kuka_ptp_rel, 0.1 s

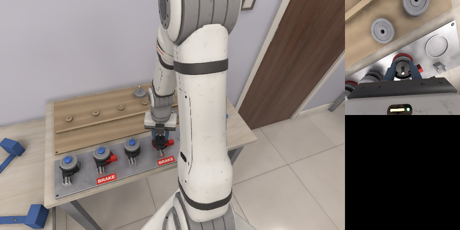R joints 31 22 137 -1 21 20, 358 -183 922, -1 0 -100, -78 -63 1, 36. Torso joints 553. Base. Camera 50 155 1594, 39 -52 -76, -74 -66 6

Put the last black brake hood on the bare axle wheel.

PTP_REL {A1 0.16, A2 0.09, A3 -0.04, A4 0.69, A5 -0.04, A6 -0.82}
GRIP(47.9)
